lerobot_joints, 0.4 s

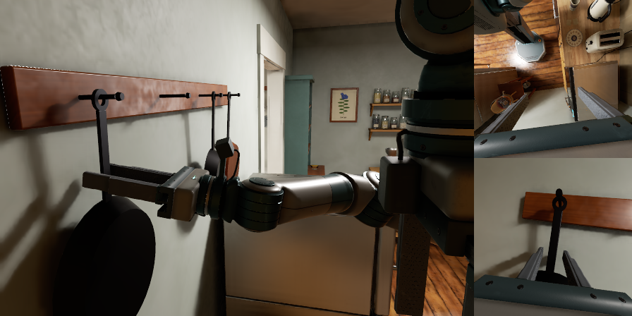R joints 117 -13 -101 43 -157 46 89, 906 189 1735, 97 15 18, 16 -99 0, 50. L joints 158 43 -123 82 -47 115 -146, 473 372 1651, 0 0 -100, 0 100 0, 128. Torso joints 932. Camera 563 617 1857, 25 -95 -19, -97 -25 -2
{"right_j1.pos": 117.1, "right_j2.pos": -13.2, "right_j3.pos": -101.1, "right_j4.pos": 42.6, "right_j5.pos": -156.6, "right_j6.pos": 45.8, "right_j7.pos": 89.0, "right_grip.pos": 39, "left_j1.pos": 158.4, "left_j2.pos": 43.3, "left_j3.pos": -123.0, "left_j4.pos": 81.7, "left_j5.pos": -46.7, "left_j6.pos": 115.3, "left_j7.pos": -146.1, "left_grip.pos": 100, "t1.pos": 931.9}

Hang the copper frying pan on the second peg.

{"right_j1.pos": 121.3, "right_j2.pos": -6.7, "right_j3.pos": -101.7, "right_j4.pos": 61.8, "right_j5.pos": -156.9, "right_j6.pos": 57.1, "right_j7.pos": 94.2, "right_grip.pos": 39, "left_j1.pos": 158.5, "left_j2.pos": 43.2, "left_j3.pos": -122.9, "left_j4.pos": 81.7, "left_j5.pos": -46.6, "left_j6.pos": 115.3, "left_j7.pos": -145.9, "left_grip.pos": 100, "t1.pos": 931.6}
